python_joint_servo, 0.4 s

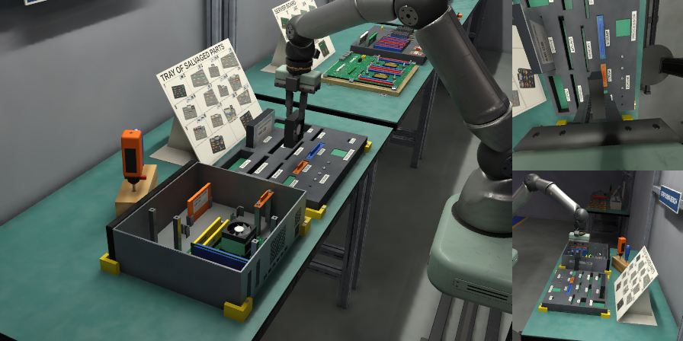R joints -21 33 -44 94 25 63 61, 562 -100 201, 0 0 -100, -100 3 0, 24. Torso joints 501. Base. Camera 92 1221 800, 35 -80 -49, -91 -42 3
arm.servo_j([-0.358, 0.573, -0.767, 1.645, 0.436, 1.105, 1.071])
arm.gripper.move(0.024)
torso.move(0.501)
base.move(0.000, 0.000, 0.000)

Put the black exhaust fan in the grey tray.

arm.servo_j([-0.121, 0.686, -0.729, 1.457, 0.475, 1.177, 0.922])
arm.gripper.move(0.000)
